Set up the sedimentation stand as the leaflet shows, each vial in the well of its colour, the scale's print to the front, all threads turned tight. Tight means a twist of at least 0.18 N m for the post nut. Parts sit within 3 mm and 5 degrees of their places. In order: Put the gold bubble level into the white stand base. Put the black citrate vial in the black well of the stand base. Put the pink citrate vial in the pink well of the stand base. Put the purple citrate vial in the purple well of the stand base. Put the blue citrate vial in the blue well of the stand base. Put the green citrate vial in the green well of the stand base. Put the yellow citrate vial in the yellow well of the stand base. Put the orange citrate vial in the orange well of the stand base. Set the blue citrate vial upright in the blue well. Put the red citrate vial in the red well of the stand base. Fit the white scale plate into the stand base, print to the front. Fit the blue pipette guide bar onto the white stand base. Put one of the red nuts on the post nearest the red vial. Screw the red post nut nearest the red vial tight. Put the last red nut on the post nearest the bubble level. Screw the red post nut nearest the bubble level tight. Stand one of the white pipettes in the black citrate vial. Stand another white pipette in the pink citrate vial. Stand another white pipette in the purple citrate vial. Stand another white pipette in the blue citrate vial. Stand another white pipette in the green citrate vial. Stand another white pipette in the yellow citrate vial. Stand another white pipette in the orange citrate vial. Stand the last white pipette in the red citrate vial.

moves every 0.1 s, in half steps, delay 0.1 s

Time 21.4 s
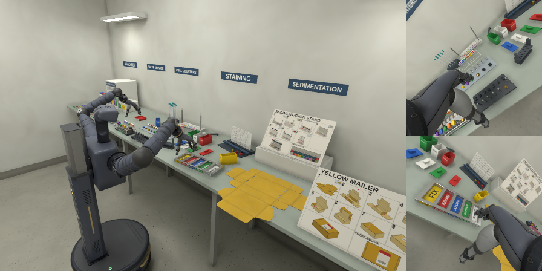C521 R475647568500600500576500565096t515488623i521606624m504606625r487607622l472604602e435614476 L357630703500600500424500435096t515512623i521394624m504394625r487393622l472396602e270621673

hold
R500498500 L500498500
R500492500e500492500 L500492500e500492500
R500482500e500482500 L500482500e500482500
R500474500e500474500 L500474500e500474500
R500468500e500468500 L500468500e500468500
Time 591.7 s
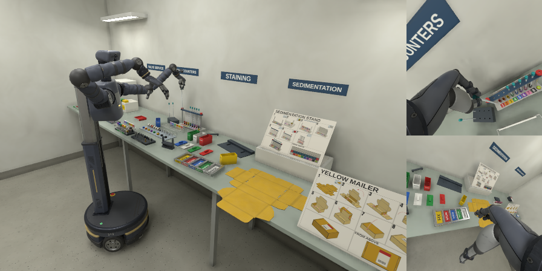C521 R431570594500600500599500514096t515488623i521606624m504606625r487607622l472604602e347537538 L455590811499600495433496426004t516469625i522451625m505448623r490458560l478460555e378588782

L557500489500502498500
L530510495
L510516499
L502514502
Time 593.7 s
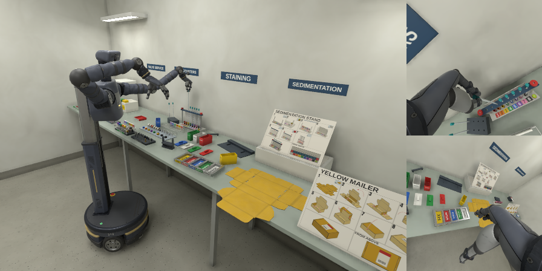C521 R431570594500600500599500514096t515488623i521606624m504606625r487607622l472604602e347537538 L466596810500600495431496427004t516469625i522451625m505448623r490458560l478460555e382588778

hold
hold
L500518500
L500538500
L500562500
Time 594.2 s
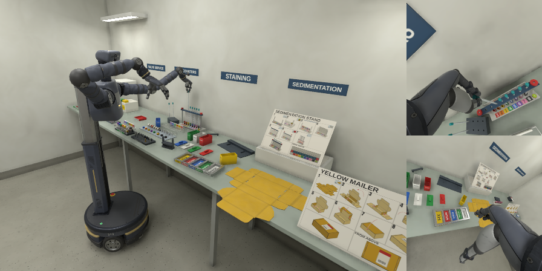C521 R431570593500600500599500514096t515488623i521606624m504606625r487607622l472604602e347537538 L466600810500600495432496427004t516469625i522451625m505448623r490458560l478460555e381590778

L500576500502500500500
L502584500
L500584500e481542508
L500578500500500502500e480534506
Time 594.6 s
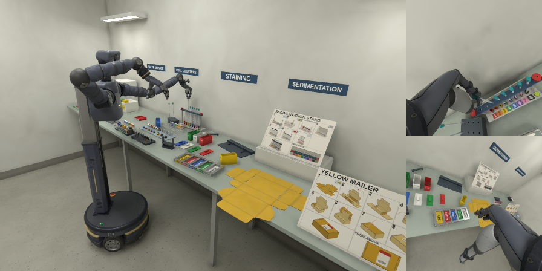C521 R431570594500600500599500514096t515488623i521606624m504606625r487607622l472604602e347537538 L466617810500600496431497427004t516469625i522451625m505448623r490458560l478460555e377600779

L500570500
L500562498
L500554498
L500546500
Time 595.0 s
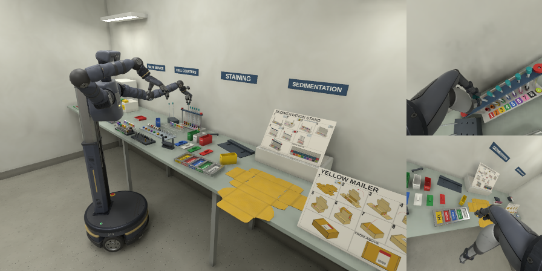C521 R431570594500600500599500514096t515488623i521606624m504606625r487607622l472604602e347537538 L466631810499600496432496427004t516469625i522451625m505448623r490458560l478460555e374606779

L500538500
L500522500
hold
hold
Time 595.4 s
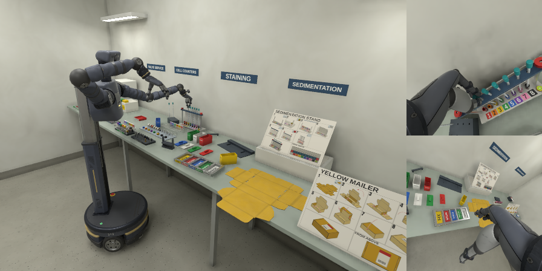C521 R431570594500600500599500514096t515488623i521606624m504606625r487607622l472604602e347537538 L466636810499600496432497427004t516469625i522451625m505448623r490458560l478460555e373609779

hold
Li500500501m500502499
Lt500499500m500501500
Lt500501500m500499500
Lt500502500i500498501m500497500
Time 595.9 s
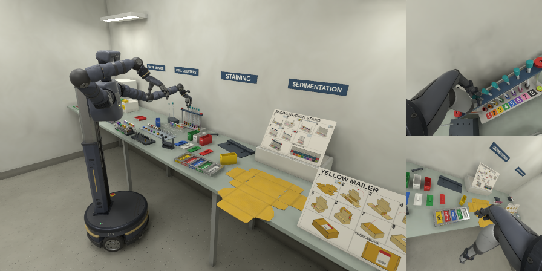C521 R431570594500600500599500514096t515488623i521606624m504606625r487607622l472604602e347537538 L466636810499600496432497427005t516469625i523450625m505448623r490458560l478460555e373609779

Lt500504500i500497501m500496500
Lt500505499i499496500m500495500
Li499486501m500492502r500500502l500500502
Lt499500499i501485500m501493502
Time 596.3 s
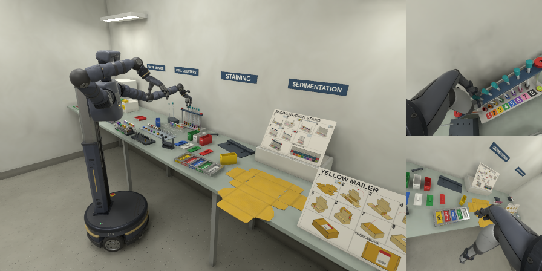C521 R431570594500600500599500514096t515488623i521606624m504606625r487607622l472604602e347537538 L466636810499600496432497427013t516473625i522449626m505443623r490458560l478460555e373609779

Li502488500m501494502
Lt499498500i502496499r500500502l500500502
Li501499499
L498498500r499500502
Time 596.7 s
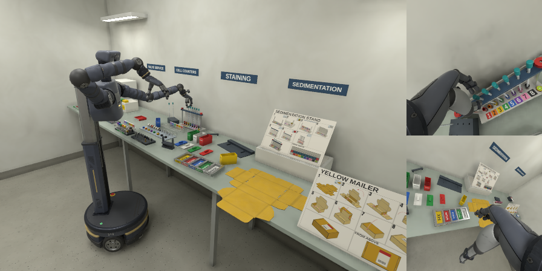C521 R431570594500600500599500514096t515488623i521606624m504606625r487607622l472604602e347537538 L466636810499600496432497427023t515473624i524435626m506435625r490458563l478460557e373609779

L498496500
L500484500r500501501l500501501
L500472500r500501501
L498468500l501501501
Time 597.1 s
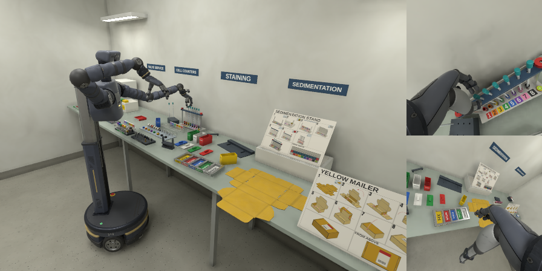C521 R431570594500600500599500514096t515488623i521606624m504606625r487607622l472604602e347537538 L466634810499600496432497427022t515472624i524435625m506435625r490459565l478460559e374607779

L494474504r500501501
L482482520
L465492535
L446498553
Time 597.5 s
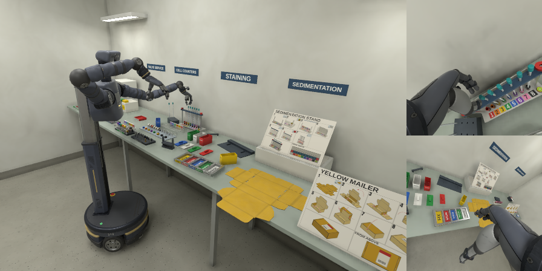C521 R431570593500600500599500514096t515488623i521606624m504606625r487607622l472604602e347537538 L463629813499600496431497427022t515472624i524435625m506435625r490460566l479461559e371606782

L433500564
L426498571500494500500
L424498569502488500500
L426498569502478500500
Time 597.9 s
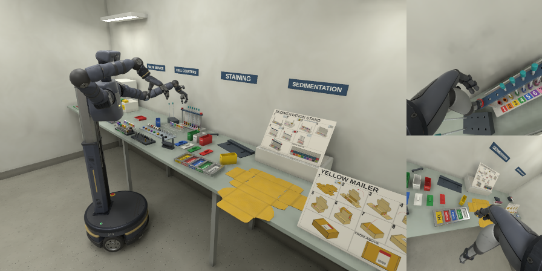C521 R431570594500600500599500514096t515488623i521606624m504606625r487607622l472604602e347537538 L449629827499600496434497425022t515472624i524435625m506435625r490460566l479461559e358607789

L428498570504472500500
L430498574504468500500
L432500576504468502500e460482519
L434504574502476502500e461482517
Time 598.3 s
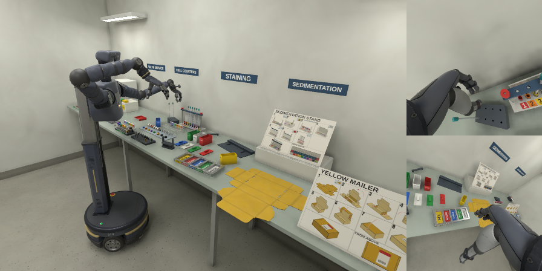C521 R431570594500600500599500514096t515488623i521606624m504606625r487607622l472604602e347537538 L433628842500600499451499413022t515472624i524435625m506435625r490460566l479461559e349605794

L438506570502488500500
L451506556500494500500
L465504541500498500500
L482504522
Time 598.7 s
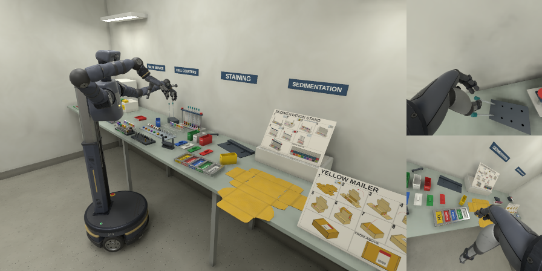C521 R431570594500600500599500514096t515488623i521606624m504606625r487607622l472604602e347537538 L421629856500600499459499409022t515472624i524435625m506435625r490460566l479461559e342603797

hold
hold
hold
hold
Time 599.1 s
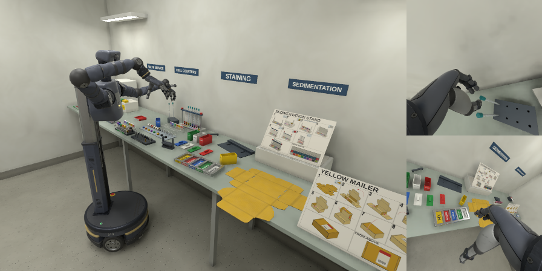C521 R431570594500600500599500514096t515488623i521606624m504606625r487607622l472604602e347537538 L420630857500600500459500409022t515472624i524435625m506435625r490460566l479461559e342603797

hold
hold
L500510498
L500522498
L500530498
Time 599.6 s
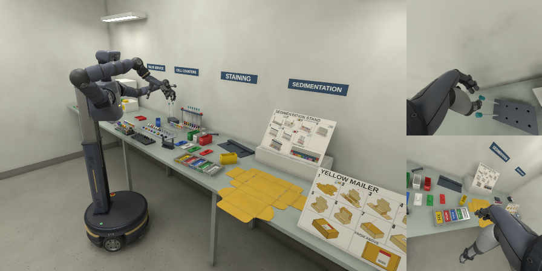C521 R431570594500600500599500514096t515488623i521606624m504606625r487607622l472604602e347537538 L420632857500600500459500409022t515472624i524435625m506435625r490460566l479461559e341603797

L500532498
L500530500
L500524500
L500512500
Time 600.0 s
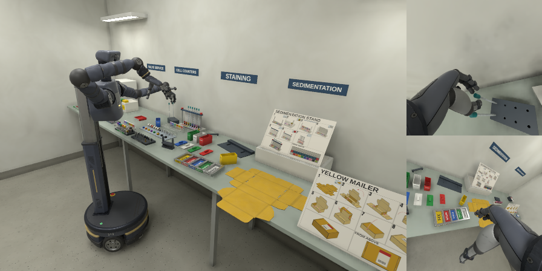C521 R431570594500600500599500514096t515488623i521606624m504606625r487607622l472604602e347537538 L420638857500600500459500409022t515472624i524435625m506435625r490460566l479461559e340606796

hold
L498500500
hold
hold
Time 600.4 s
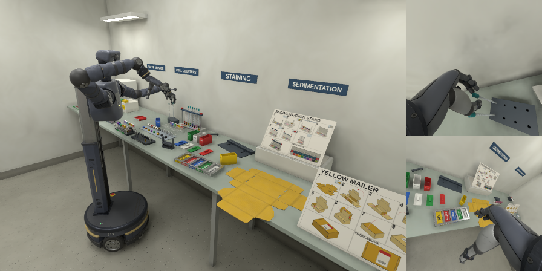C521 R431570594500600500599500514096t515488623i521606624m504606625r487607622l472604602e347537538 L420639857500600500459500409022t515472624i524435625m506435625r490460566l479461559e340606796

Lt500496500i500504500m501504500
Lt500495500
Lt500495500i500505500m500505500
Lt500496500i500505500m500505500
Lt500496500i500505500m500505500
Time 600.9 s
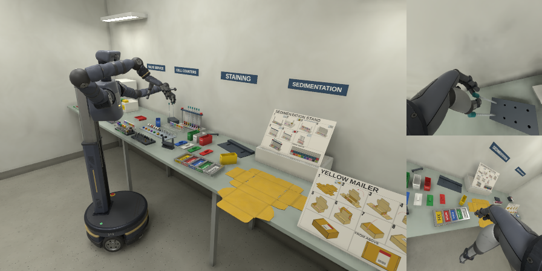C521 R431570594500600500599500514096t515488623i521606624m504606625r487607622l472604602e347537538 L420639857500600500459500409012t515467624i524440625m506440625r490460566l479461559e340606796

Lt500496500i500505500m500505500
Lt500496500i500505500m500505500
Lt500501500i500505500m500500499
Lt500497499i499501499m500502499
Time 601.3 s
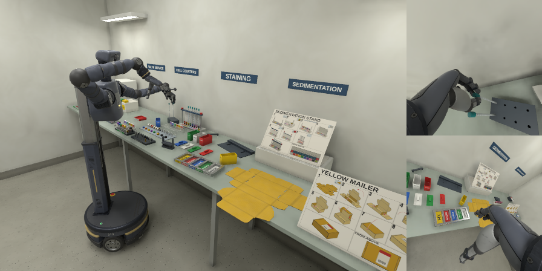C521 R431570594500600500599500514096t515488623i521606624m504606625r487607622l472604602e347537538 L420639857500600500459500409006t515465625i524445626m507444626r490460566l479461559e340606796

Lt500492497i499501498m499504498r500499498l500500498
Lt500493498i499500499m499503499r500500497
Lr500500497l500500497
Lt500495499i500502500r500500497
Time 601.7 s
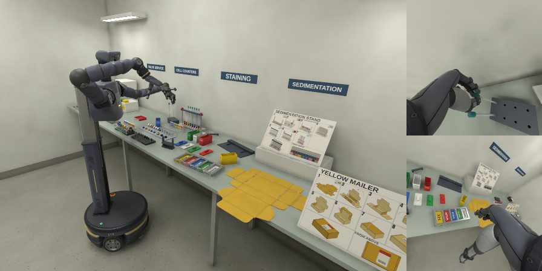C521 R431570594500600500599500514096t515488623i521606624m504606625r487607622l472604602e347537538 L420639857500600500459500409005t515464624i524445625m506445625r490460564l479461558e340606796

Lr500499498l500499498
hold
hold
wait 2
Lt499498500i499503499m499501500r500499499
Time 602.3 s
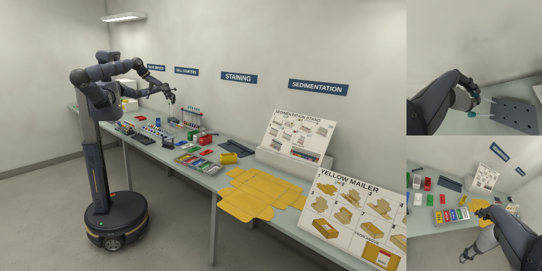C521 R431570594500600500599500514096t515488623i521606624m504606625r487607622l472604602e347537538 L420639857500600500459500409005t515464625i524445625m506445625r490459561l478460555e340606796

Lt499499500
Lt498498500
Lt499497500i499503499
Lt499496500
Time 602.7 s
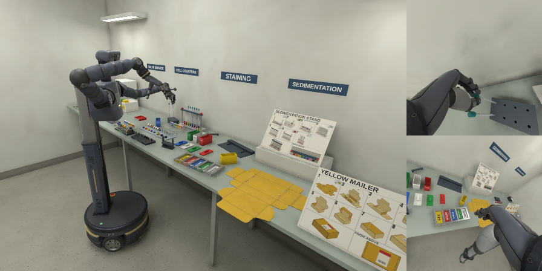C521 R431570594500600500599500514096t515488623i521606624m504606625r487607622l472604602e347537538 L420639857500600500459500409005t514465625i523447625m505444626r490458561l478460555e340606796

Lt500494499i499503499
hold
hold
hold
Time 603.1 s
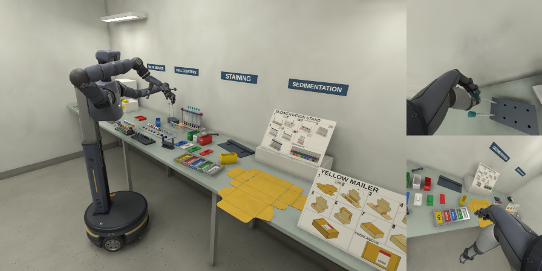C521 R431570594500600500599500514096t515488623i521606624m504606625r487607622l472604602e347537538 L420639857500600500459500409004t514464626i523447625m505444626r490458561l478460555e340606796

L500486500
L500470500
L500454500
L500446500
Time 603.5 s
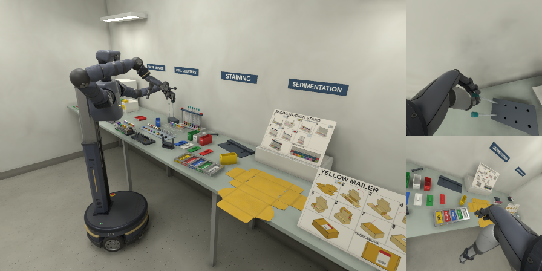C521 R431570594500600500599500514096t515488623i521606624m504606625r487607622l472604602e347537538 L420633857500600500459500409004t514464626i523447625m505444626r490458561l478460555e341604797

L500448498
L500456498
L500472500
L500488502
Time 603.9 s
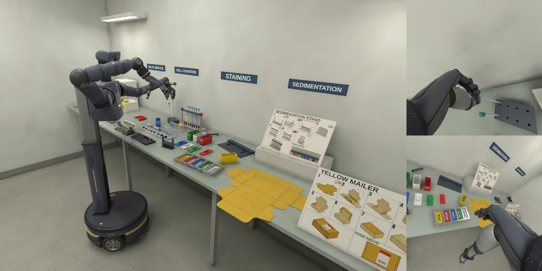C521 R431570594500600500599500514096t515488623i521606624m504606625r487607622l472604602e347537538 L420624857500600500459500409004t514464626i523447625m505444626r490458561l478460555e343601797

hold
hold
hold
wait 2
L503488490
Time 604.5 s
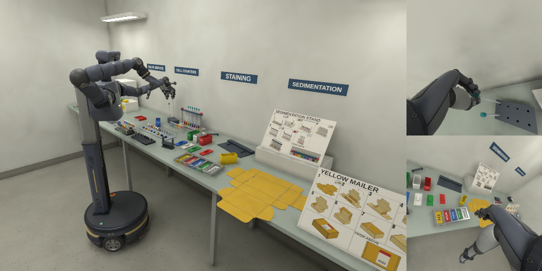C521 R431570594500600500599500514096t515488623i521606624m504606625r487607622l472604602e347537538 L420624857500600500459500409004t514464626i523447625m505444626r490458561l478460555e343601797

L506474477
L512458457
L517446440
L522438428500502502500
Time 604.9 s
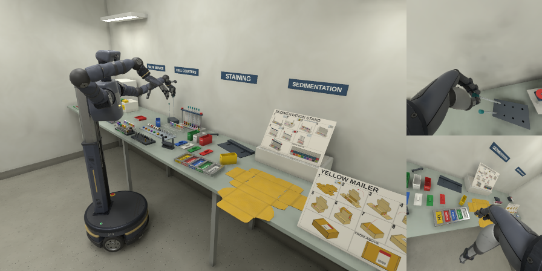C521 R431570594500600500599500514096t515488623i521606624m504606625r487607622l472604602e347537538 L422616849500600500459500409004t514464626i523447625m505444626r490458561l478460555e344600797

L523434422500506502500
L527436421500512502500
L532438423500516502500
L538440425498520502500
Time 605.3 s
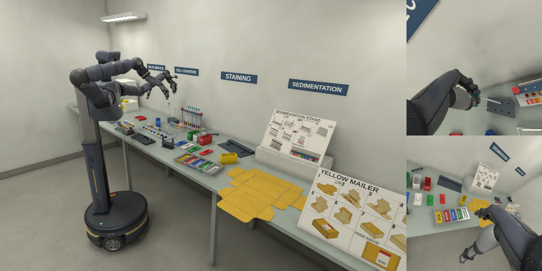C521 R431570594500600500599500514096t515488623i521606624m504606625r487607622l472604602e347537538 L428602832499600501452500412004t514464626i523447625m505444626r490458561l478460555e351598795

L548444428498522502500
L563452436500522502500
L578460447500520502500
L589472460500518502500
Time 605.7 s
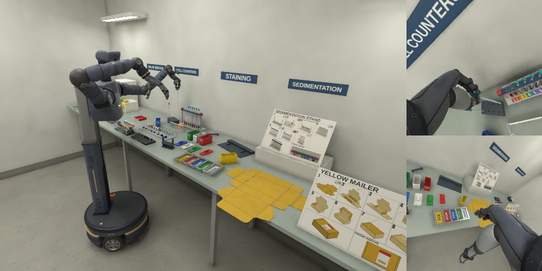C521 R431570594500600500599500514096t515488623i521606624m504606625r487607622l472604602e347537538 L441591819497600501439499421004t514464626i523447625m505444626r490458561l478460555e365593790

L592482472500516502500
L579492481500512500500
L559500489500508498500
L534510495
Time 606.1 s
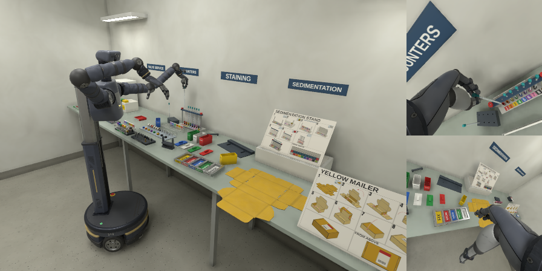C521 R431570593500600500599500514096t515488623i521606624m504606625r487607622l472604602e347537538 L458589814496600501432498427004t514464626i523447625m505444626r490458561l478460555e379586781

L514516501
L502516502
hold
hold
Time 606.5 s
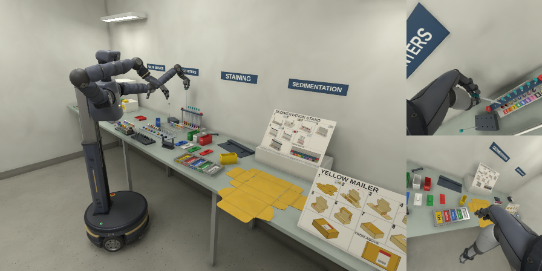C521 R431570594500600500599500514096t515488623i521606624m504606625r487607622l472604602e347537538 L460592814497600501431499427004t514464626i523447625m505444626r490458560l478460555e379587780

hold
hold
L500500500
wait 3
L499506506
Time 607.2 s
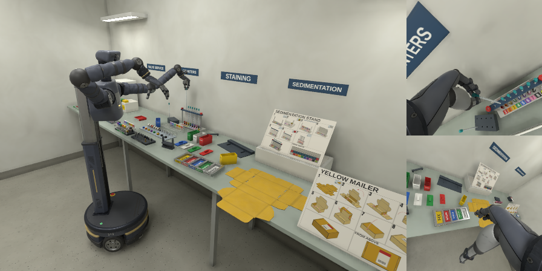C521 R431570594500600500599500514096t515488623i521606624m504606625r487607622l472604602e347537538 L460592814497600501431499427004t514464626i523447625m505444626r490458560l478460555e379587780

L499512512
L499514510
L500510504502498500500
L500506500
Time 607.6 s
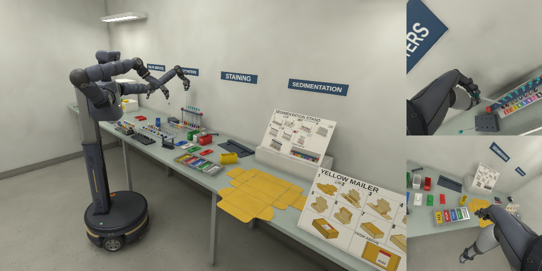C521 R431570594500600500599500514096t515488623i521606624m504606625r487607622l472604602e347537538 L460594816497600501432499427004t514464626i523447625m505444626r490458560l478460555e378588781

L500506500
L500508500
L500508500
hold
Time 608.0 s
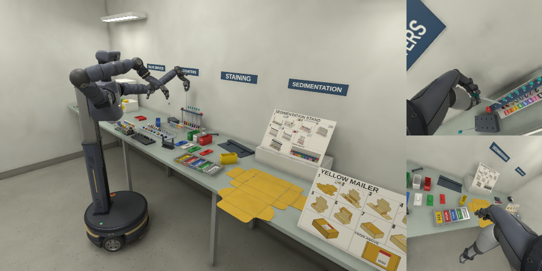C521 R431570594500600500599500514096t515488623i521606624m504606625r487607622l472604602e347537538 L460596816497600502432499427004t514464626i523447625m505444626r490458560l478460555e378589781

hold
hold
hold
L498518500e493508507
L498538500e485518511
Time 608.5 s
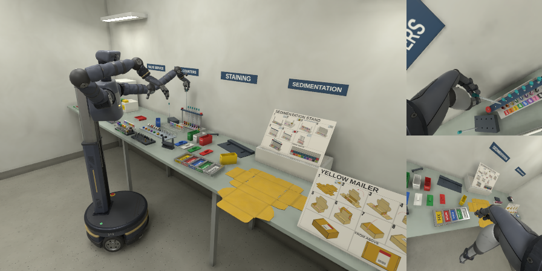C521 R431570594500600500599500514096t515488623i521606624m504606625r487607622l472604602e347537538 L460596816497600502432499427004t514464626i523447625m505444626r490458560l478460555e377590782

L498562500498502500500
L500576500
L500584502
L500584500
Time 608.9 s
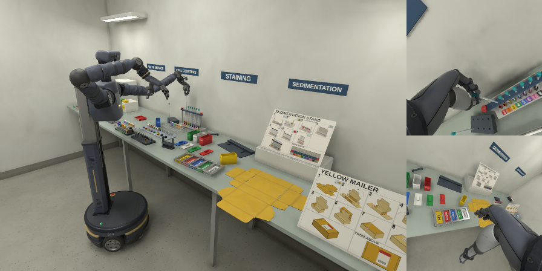C521 R431570594500600500599500514096t515488623i521606624m504606625r487607622l472604602e347537538 L460610816497600501431499427004t514464626i523447625m505444626r490458560l478460555e373598783

L500578498
L500570500
L500562500
L498556500
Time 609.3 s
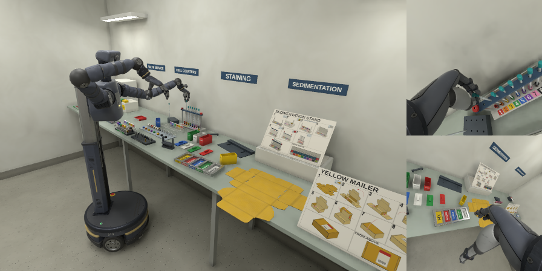C521 R431570594500600500599500514096t515488623i521606624m504606625r487607622l472604602e347537538 L460626816497600501431499427004t514464626i523447625m505444626r490458560l478460555e369606783

L500546500
L500538500
L500524500t500500499
L500508502t500501500
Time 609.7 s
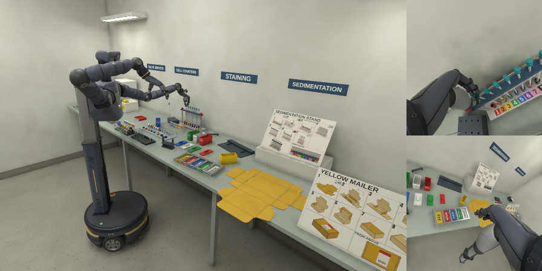C521 R431570593500600500599500514096t515488623i521606624m504606625r487607622l472604602e347537538 L460636815497600501431499427004t514464626i523447625m505444626r490458560l478460555e368609783

hold
Lt500498499
Lt500498499i500501499
Lt500497499
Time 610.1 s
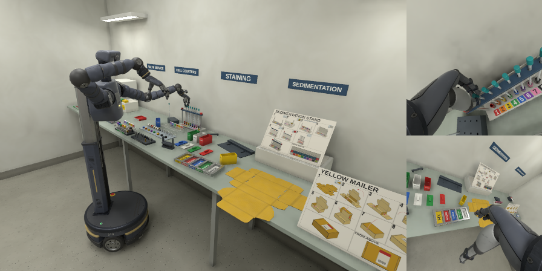C521 R431570594500600500599500514096t515488623i521606624m504606625r487607622l472604602e347537538 L460636815497600501431499427005t513466625i523448625m505445626r490458560l478460555e368609783

hold
L498498502
hold
hold
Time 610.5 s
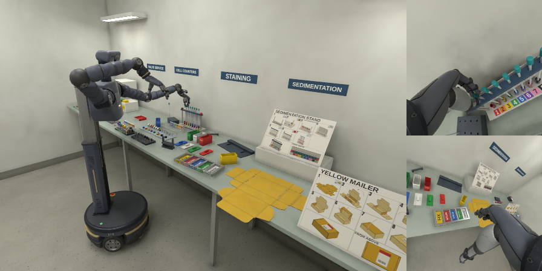C521 R431570594500600500599500514096t515488623i521606624m504606625r487607622l472604602e347537538 L460636816497600501431499427005t514466625i523447624m505445626r490458560l478460555e368609783

Lt500496500
Lt500499500i500501500
L498498500t500501500i500499500m500499500
Lt500503499i500498500m500498500
Lt500504500i500496500m500496500
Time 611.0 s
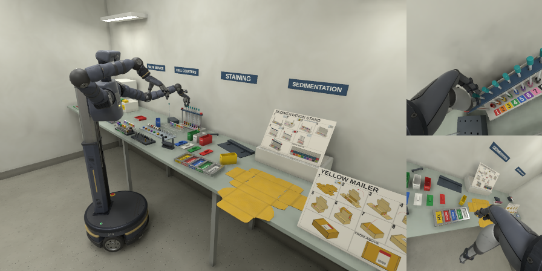C521 R431570594500600500599500514096t515488623i521606624m504606625r487607622l472604602e347537538 L460636816497600501431499427007t514466625i524446625m505444626r490458560l478460555e368609783

Lt500505500i500496500m500495500
L500500500t500505500i500492501m500492500r500500502l500500502
Lt501503500i500492501m501494500
Lt501501499r500500502
